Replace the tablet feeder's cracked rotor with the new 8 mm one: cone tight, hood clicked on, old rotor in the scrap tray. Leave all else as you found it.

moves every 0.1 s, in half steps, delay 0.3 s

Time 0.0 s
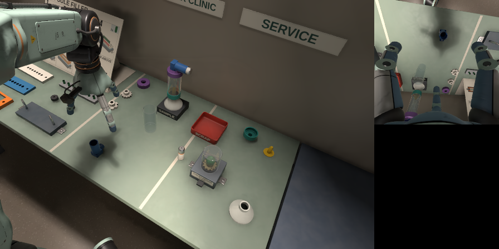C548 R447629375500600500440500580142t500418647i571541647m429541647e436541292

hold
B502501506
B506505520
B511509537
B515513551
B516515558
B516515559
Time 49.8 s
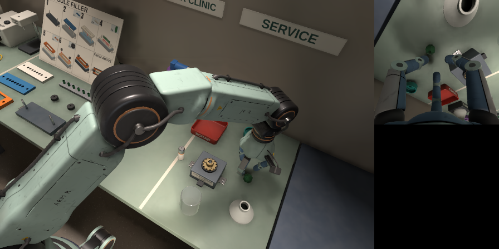C548 R557654350500600500403500524038t500473647i524514647m476514647e480564318

R429506508500518503500
R449524507498516501500
R475538504498512501500
R493544501501510502500
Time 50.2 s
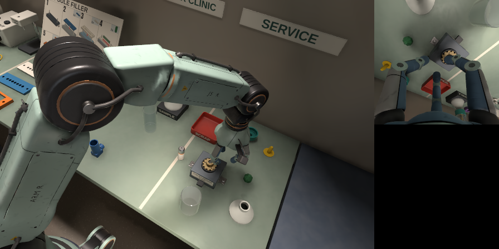C548 R538648353501600500408500540036t500474647i523513647m477513646e466553315

R500538500501506502500
R500524500500502500500
R500512500
hold
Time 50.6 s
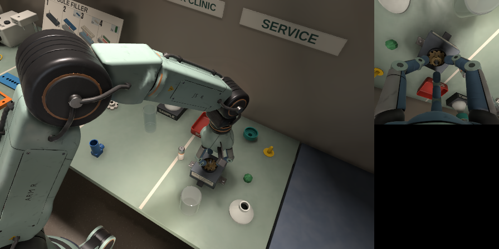C548 R531655354500600500413500549036t500474647i523513647m477513646e464552316

hold
Rt500506500i495497500m505497500
Rt500512500i490494500m510494500
Rt500512500i490494500m510494500
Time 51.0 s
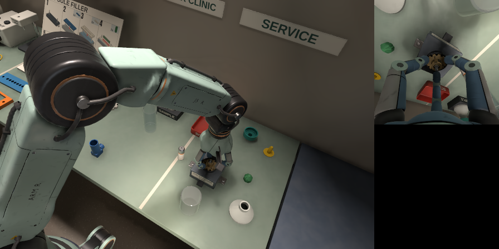C548 R531659354500600500413500550036t500474647i523513647m477513646e465553316

Rt500503499i497498499m503498499
Rt500505497i493496496m506496496
Rt500509495i488494493m511493493
Rt500511495i487493493m513493493
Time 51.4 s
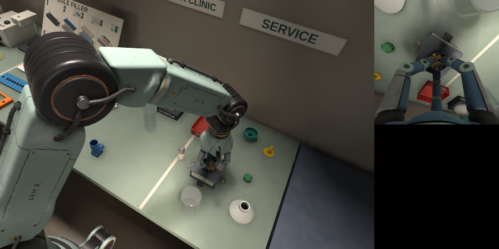C548 R531659354500600500413500550019t500483647i516509647m484509647e465553316

hold
hold
R500488500
R500474500
R500462500
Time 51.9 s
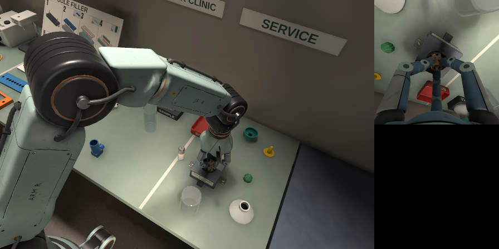C548 R531659354500600500413500550016t500485646i514508646m485508645e465553316

R498456501
R501452507
R502454519
R505468547
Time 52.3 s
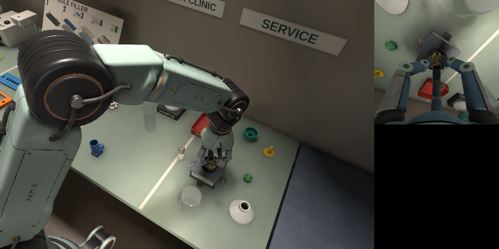C548 R531654354500600500413500550016t500485646i514508646m486509645e463552315

R506484575
R507498592
R506506597
R508514599
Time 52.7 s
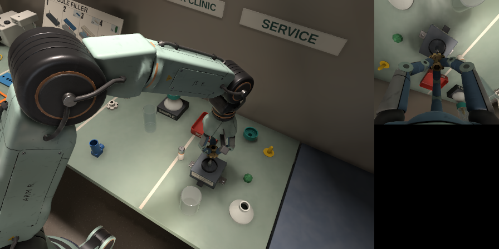C548 R532644359500600500413500550016t500485646i514508646m486509645e462552316

R508522596
R508532593
R507544589
R505558570
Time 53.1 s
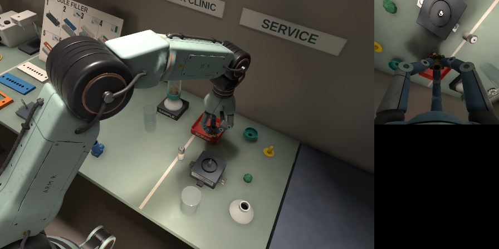C548 R534646383500600499413500550016t500485646i514508646m486509645e470564330

R503570549
R502568524
R502558506
R500542500i489492493m511492494
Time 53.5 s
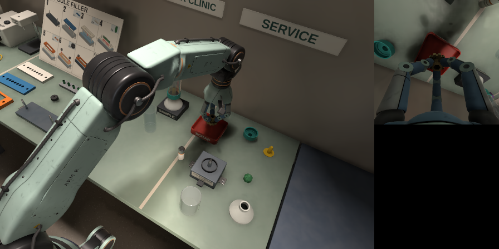C548 R535655399500600499413500550016t500485646i514508646m486509645e475574339

R500528500t500507497i491494496m508494496
R500512500t500502499i497498499m503498499
Rt500499500i501501500m499501500
Rt500497500i503502500m498502500
